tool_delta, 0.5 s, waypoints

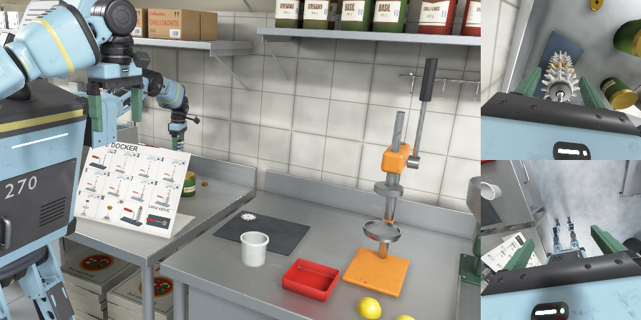R -249 194 871, 0 100 0, -43 0 -90, 110. L -264 532 1876, -1 100 0, -21 0 -98, 74. Base. Camera 684, 1 29 96, 100 -5 0

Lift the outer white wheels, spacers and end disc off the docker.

R500500500 L500500500500500500472
